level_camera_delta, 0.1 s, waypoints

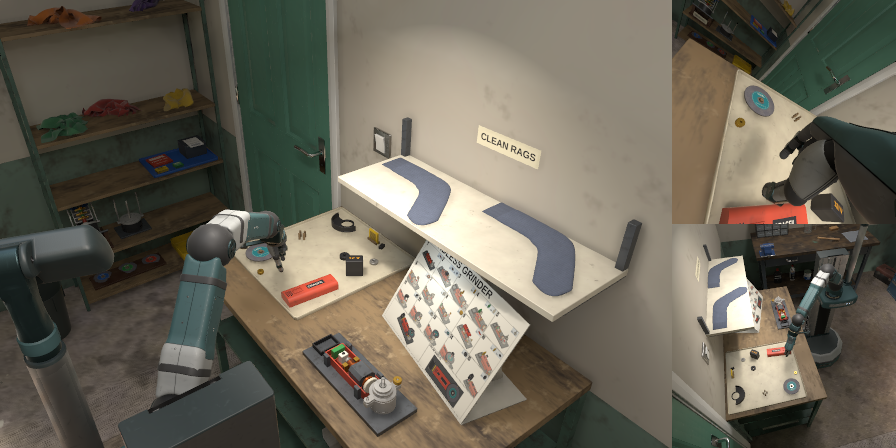R -191 1035 1416, 14 99 -1, 3 1 100, 25, tips 15 19 125, 15 74 126, 6 44 75. Base. Camera 1139, -1 54 84, 100 2 0

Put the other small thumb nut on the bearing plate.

R447531548501499500484t501514497i501485497m500500499 B500500500
